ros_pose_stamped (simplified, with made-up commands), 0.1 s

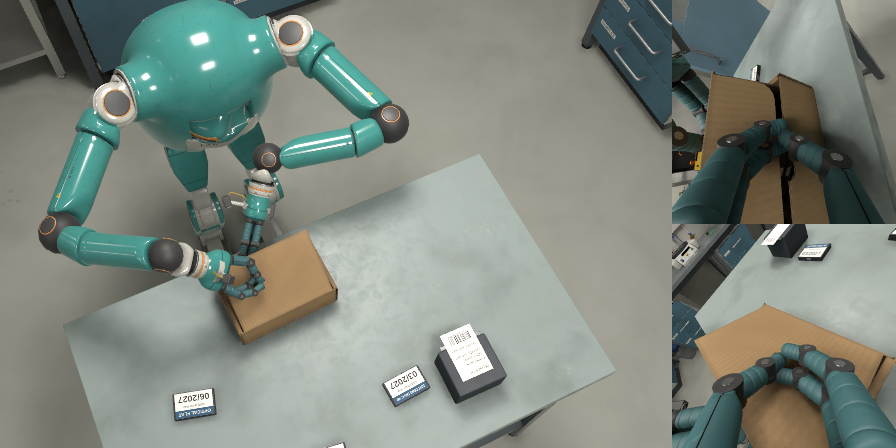R 599 -87 992, 30 69 -66, 63 -66 -40, 0, tips 0 -6 145, 12 5 146, -12 -6 136. L 504 -81 941, 63 -55 -55, -60 11 -79, 0, tips 0 1 144, 12 -4 147, -12 -1 145. Base. Camera 1249 -215 2620, -39 19 -90, 42 91 1
right_pose: {position: {x: 0.5992, y: -0.0871, z: 0.9918}, orientation: {x: -0.871, y: -0.267, z: -0.270, w: 0.312}}
right_gripper: {position: 0.0000}
right_thumb: {thumb_x: 0.0000, thumb_y: -0.0057, thumb_z: 0.1453}
right_index: {index_x: 0.0115, index_y: 0.0055, index_z: 0.1456}
right_middle: {middle_x: -0.0115, middle_y: -0.0055, middle_z: 0.1359}
left_pose: {position: {x: 0.5042, y: -0.0814, z: 0.9408}, orientation: {x: -0.486, y: 0.734, z: -0.457, w: 0.127}}
left_gripper: {position: 0.0000}
left_thumb: {thumb_x: 0.0000, thumb_y: 0.0015, thumb_z: 0.1437}
left_index: {index_x: 0.0115, index_y: -0.0045, index_z: 0.1470}
left_middle: {middle_x: -0.0115, middle_y: -0.0011, middle_z: 0.1452}
base: {forward: 0.0000, left: 0.0000, turn_left: 0.000}

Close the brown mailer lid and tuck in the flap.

right_pose: {position: {x: 0.5965, y: -0.0866, z: 0.9831}, orientation: {x: -0.873, y: -0.268, z: -0.265, w: 0.310}}
right_thumb: {thumb_x: 0.0000, thumb_y: -0.0078, thumb_z: 0.1459}
right_index: {index_x: 0.0115, index_y: 0.0047, index_z: 0.1453}
right_middle: {middle_x: -0.0115, middle_y: 0.0082, middle_z: 0.1442}
left_pose: {position: {x: 0.5078, y: -0.0815, z: 0.9382}, orientation: {x: -0.509, y: 0.737, z: -0.434, w: 0.096}}
left_thumb: {thumb_x: 0.0000, thumb_y: -0.0005, thumb_z: 0.1428}
left_index: {index_x: 0.0115, index_y: 0.0012, index_z: 0.1447}
left_middle: {middle_x: -0.0115, middle_y: 0.0014, middle_z: 0.1446}
